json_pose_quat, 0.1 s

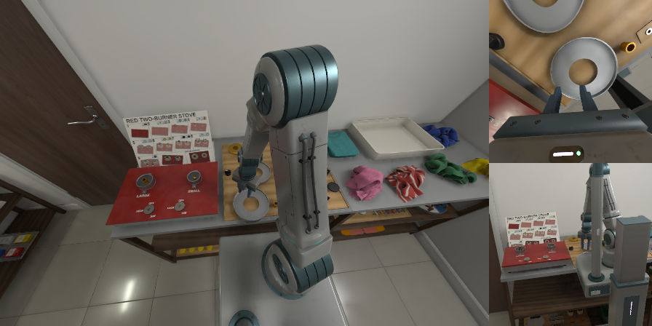R 360 110 105, -8 7 -99, -60 -80 -1, 35. Base. Camera 0 143 760, 63 -6 -78, -9 -100 0
{"arm": {"position": [0.360, 0.110, 0.105], "rotation": [0.022, -0.948, 0.314, 0.051], "gripper": 0.035}, "base": [0.000, 0.000, 0.000]}

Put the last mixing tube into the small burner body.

{"arm": {"position": [0.344, 0.043, 0.099], "rotation": [0.028, -0.921, 0.383, 0.058]}}
